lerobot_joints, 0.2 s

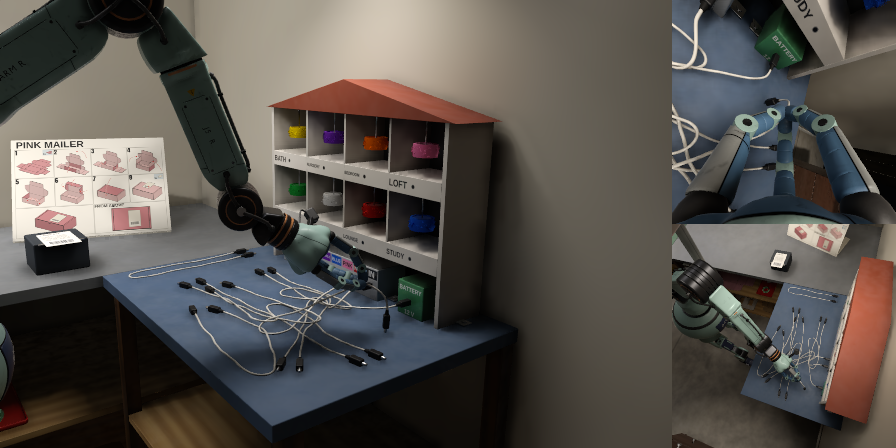R joints 15 41 112 10 -35 58, 611 -198 103, 76 -31 -57, -6 -91 41, 0, tips 0 -5 149, 4 4 147, -6 5 148. Torso joints 288. Base. Camera -17 -975 454, 58 78 -24, 80 -59 1
{"j1.pos": 14.8, "j2.pos": 41.0, "j3.pos": 111.9, "j4.pos": 9.5, "j5.pos": -34.6, "j6.pos": 57.9, "grip.pos": 0, "thumb_x.pos": 0.0, "thumb_y.pos": -5.2, "thumb_z.pos": 148.5, "index_x.pos": 4.3, "index_y.pos": 4.5, "index_z.pos": 147.5, "middle_x.pos": -6.2, "middle_y.pos": 5.1, "middle_z.pos": 148.5, "t1.pos": 288.4, "forward.pos": 0.0, "left.pos": 0.0, "turn_left.pos": 0.0}

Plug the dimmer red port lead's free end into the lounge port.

{"j1.pos": 14.6, "j2.pos": 42.6, "j3.pos": 114.8, "j4.pos": 8.2, "j5.pos": -39.5, "j6.pos": 59.3, "grip.pos": 4, "thumb_x.pos": 0.0, "thumb_y.pos": 10.2, "thumb_z.pos": 140.1, "index_x.pos": -9.4, "index_y.pos": -5.7, "index_z.pos": 137.3, "middle_x.pos": 10.0, "middle_y.pos": -5.9, "middle_z.pos": 137.4, "t1.pos": 288.4, "forward.pos": 0.0, "left.pos": 0.1, "turn_left.pos": 0.0}
